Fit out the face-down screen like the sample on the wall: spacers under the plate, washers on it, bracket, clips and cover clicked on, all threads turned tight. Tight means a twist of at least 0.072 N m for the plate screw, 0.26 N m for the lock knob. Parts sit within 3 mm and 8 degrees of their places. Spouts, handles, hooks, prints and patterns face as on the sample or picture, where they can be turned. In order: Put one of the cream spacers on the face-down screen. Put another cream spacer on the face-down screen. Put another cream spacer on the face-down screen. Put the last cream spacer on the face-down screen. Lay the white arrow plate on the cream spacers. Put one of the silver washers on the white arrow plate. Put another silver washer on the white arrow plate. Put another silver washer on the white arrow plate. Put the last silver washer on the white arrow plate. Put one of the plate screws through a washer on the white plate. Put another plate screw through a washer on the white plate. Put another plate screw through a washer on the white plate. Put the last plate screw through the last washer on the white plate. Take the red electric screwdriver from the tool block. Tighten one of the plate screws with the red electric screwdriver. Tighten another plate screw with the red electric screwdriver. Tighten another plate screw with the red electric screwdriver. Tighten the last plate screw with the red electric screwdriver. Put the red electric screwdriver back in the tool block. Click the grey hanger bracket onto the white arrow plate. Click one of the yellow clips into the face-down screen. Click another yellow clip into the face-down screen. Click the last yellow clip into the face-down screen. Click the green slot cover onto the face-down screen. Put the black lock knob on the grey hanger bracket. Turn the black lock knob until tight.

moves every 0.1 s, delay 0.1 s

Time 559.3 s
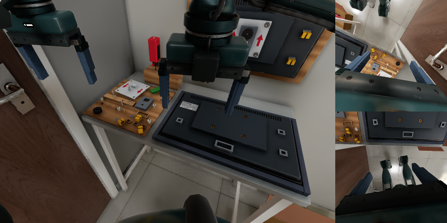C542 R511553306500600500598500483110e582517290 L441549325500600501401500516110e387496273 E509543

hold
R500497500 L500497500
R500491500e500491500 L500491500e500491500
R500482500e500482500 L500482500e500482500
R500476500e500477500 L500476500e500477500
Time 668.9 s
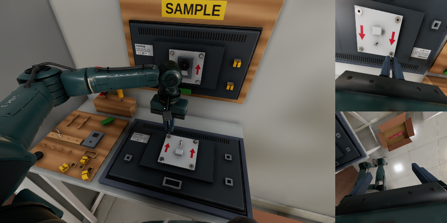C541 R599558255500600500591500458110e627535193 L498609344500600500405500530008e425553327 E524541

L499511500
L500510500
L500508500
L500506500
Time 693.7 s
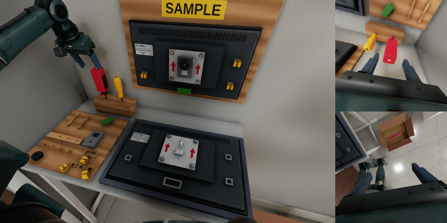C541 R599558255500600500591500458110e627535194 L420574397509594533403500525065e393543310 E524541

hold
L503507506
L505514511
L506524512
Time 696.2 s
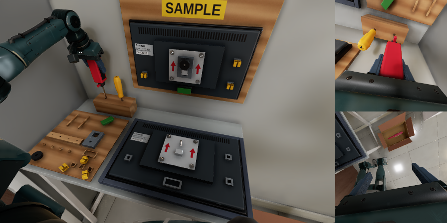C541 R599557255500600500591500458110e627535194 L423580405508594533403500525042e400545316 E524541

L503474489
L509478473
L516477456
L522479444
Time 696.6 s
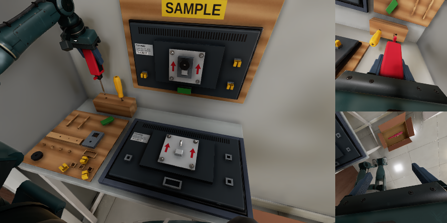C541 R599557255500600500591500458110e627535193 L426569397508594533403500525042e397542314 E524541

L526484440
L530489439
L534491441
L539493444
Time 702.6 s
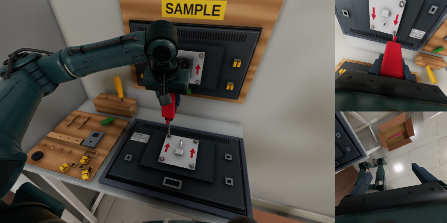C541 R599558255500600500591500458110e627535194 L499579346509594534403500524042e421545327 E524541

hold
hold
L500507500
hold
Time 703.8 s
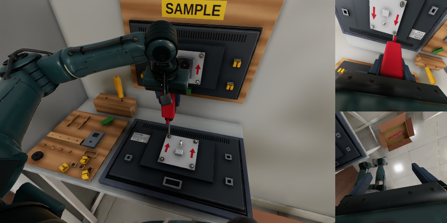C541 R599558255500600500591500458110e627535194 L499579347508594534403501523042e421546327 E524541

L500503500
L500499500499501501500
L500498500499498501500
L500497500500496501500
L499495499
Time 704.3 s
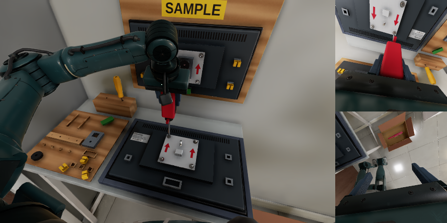C541 R599558255500600500591500458110e627535193 L499579346508594534402500522042e422545327 E524541

L499494499500499500500
L500496500
hold
hold
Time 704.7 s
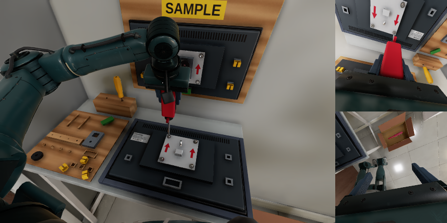C541 R599558255500600500591500458110e627535193 L499578346507594534402500519042e422545327 E524541

hold
L500496500
L501492499
L505489498
L511488497
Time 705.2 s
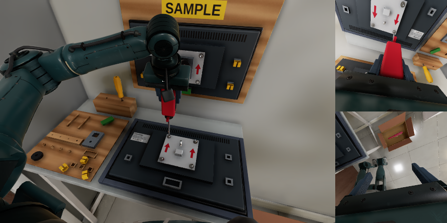C541 R599558255500600500591500458110e627535193 L499576346507594534402500519042e423544327 E524541

L524490494500501500500
L537493491500502500500e533486507
L544498489500503500500e539484507
L543501489500503500500e537490505
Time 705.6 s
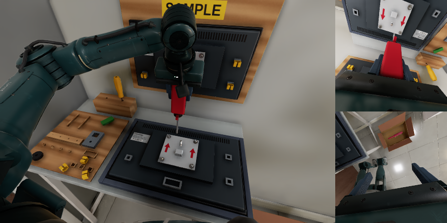C541 R599558255500600500591500458110e627535193 L508573344507594533402500521042e432541330 E524541

L532506491500503500500e529498502
Re500502500 L520508494e517502501
L509505497
hold
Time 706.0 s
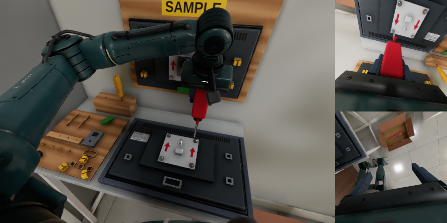C541 R599557255500600500591500458110e627534193 L523575340508594533403500524042e446538331 E524541

hold
hold
hold
L500502500
L500506500
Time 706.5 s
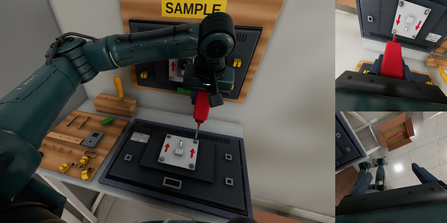C541 R599557255500600500591500458110e627535193 L523575340508594533403500524042e446539331 E524541

L500508500
L500507500
L500505500
L499506500
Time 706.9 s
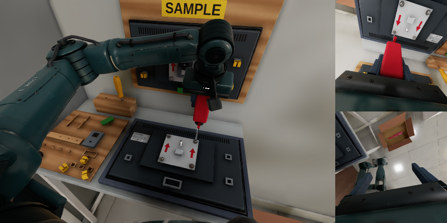C541 R599557255500600500591500458110e627535193 L523578340508594533403500524042e445540331 E524541

L499507500
L500508500
hold
L500509500
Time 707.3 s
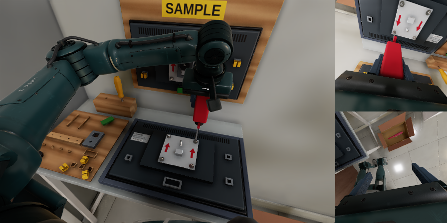C541 R599558255500600500591500458110e627535194 L523578340509594534403500524042e445541332 E524541

hold
hold
L500510501
hold
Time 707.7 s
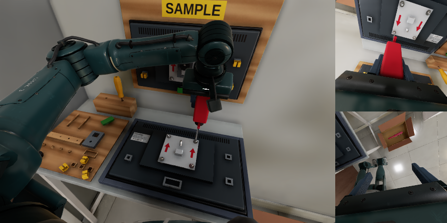C541 R599558255500600500591500458110e627535194 L523578340509594534403500524042e445541332 E524541

hold
hold
hold
hold
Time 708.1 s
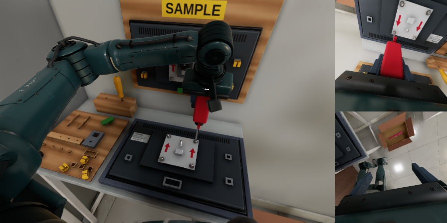C541 R599558255500600500591500458110e627535194 L523578340508594534403500524042e445541332 E524541

hold
hold
hold
hold
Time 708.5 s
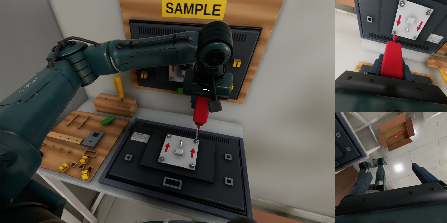C541 R599557255500600500591500458110e627535194 L523579340508594534403500524042e445541332 E524541

hold
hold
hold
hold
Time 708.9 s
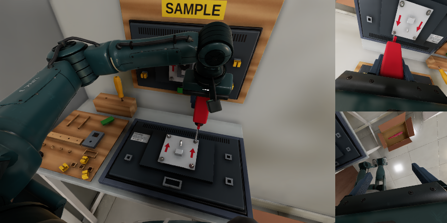C541 R599557255500600500591500458110e627535194 L523579340508594534403500524042e445541332 E524541

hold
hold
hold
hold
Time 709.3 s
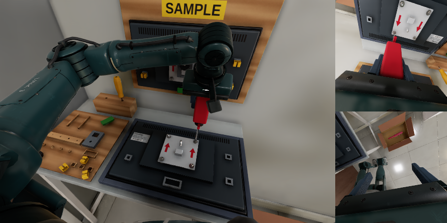C541 R599557255500600500591500458110e627535194 L523579340508594534403500524042e445541332 E524541

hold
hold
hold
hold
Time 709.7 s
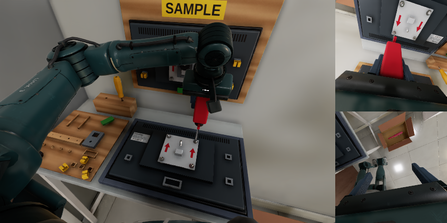C541 R599557255500600500591500458110e627535194 L523579340508594534403500524042e445541332 E524541

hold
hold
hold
L499506500
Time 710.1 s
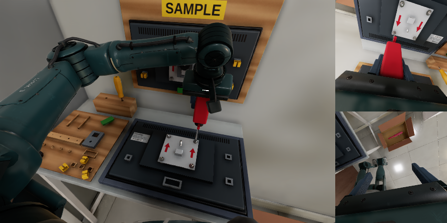C541 R599557255500600500591500458110e627535194 L523579340508594534403500524042e445541332 E524541

hold
hold
L500507500
hold
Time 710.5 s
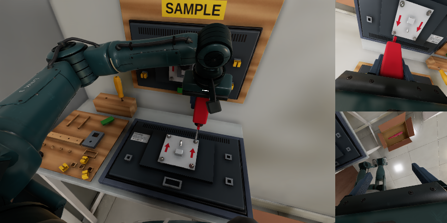C541 R599557255500600500591500458110e627535194 L523579340509594534403500523042e445541332 E524541

hold
hold
hold
L500503500
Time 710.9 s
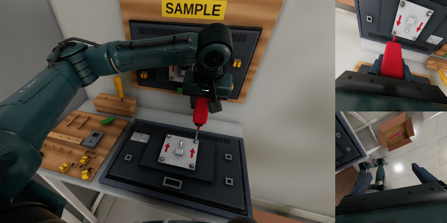C541 R599557255500600500591500458110e627535194 L523579340508594534403500522042e445541332 E524541

L500499500500501501500
L500498500500499501500
L500497500500497500500
L499495500500497500500
L499494500
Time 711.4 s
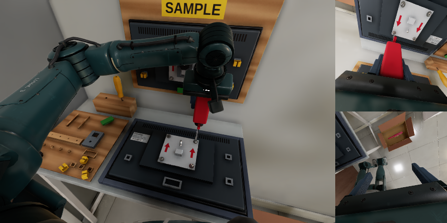C541 R599557255500600500591500458110e627535193 L523579340507594534402500520042e446541331 E524541

L500496500
hold
hold
L500499499
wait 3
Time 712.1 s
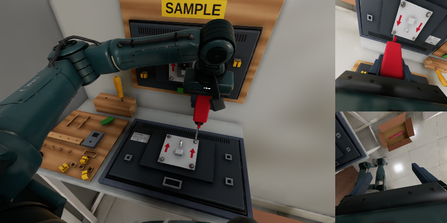C541 R599557255500600500591500458110e627535193 L523578340507594534402500519042e446540331 E524541

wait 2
L500496499
L500492498
L499489495
L497488489e501490499
L494490476500501500500e495482499
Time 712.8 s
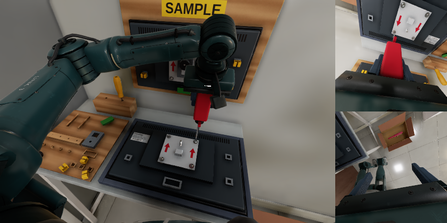C541 R599557255500600500591500458110e627535193 L523575339507594534402500519042e446539331 E524541

L491493463500503500500e496480498
L489497456500503500500e495479498
L489503458500503501500e500485498
L491506469
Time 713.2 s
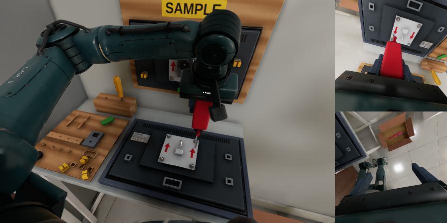C541 R599557255500600500591500458110e627535193 L520572326508594534402500522042e445532331 E524541

L495508479499501500500
L498505490499501500500
hold
L500499500
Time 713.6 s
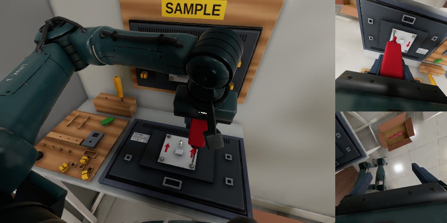C541 R599558255500600500591500458110e627535193 L517575316509594533403500524042e445531331 E524541

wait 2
L500503500
L501506500
L501507500
L501507499
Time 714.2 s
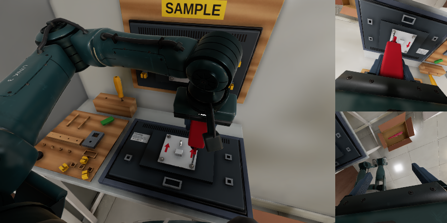C541 R599558255500600500591500458110e627535193 L517577316508594533403500525042e445532331 E524541

L500506499
L500506500
L500507500
L500508500
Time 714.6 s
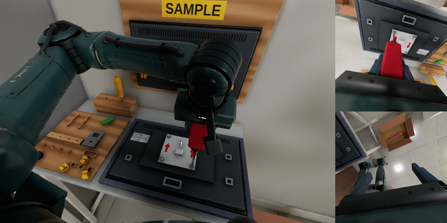C541 R599558255500600500591500458110e627535194 L517578316508594534403500525042e446533331 E524541

L500509500
hold
hold
L500509501
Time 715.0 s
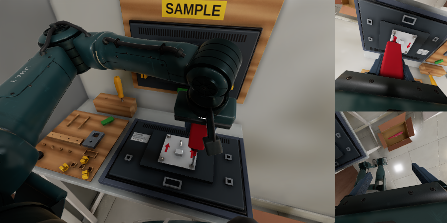C541 R599558255500600500591500458110e627535194 L517578316508594534403500524042e446533331 E524541

hold
L500510501
hold
hold
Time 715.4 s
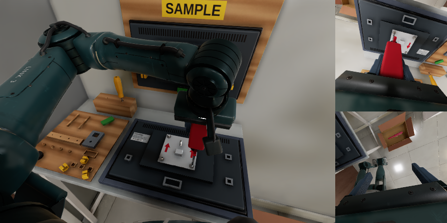C541 R599558255500600500591500458110e627535194 L517578316508594534403500525042e446533331 E524541

hold
L500509500
hold
hold
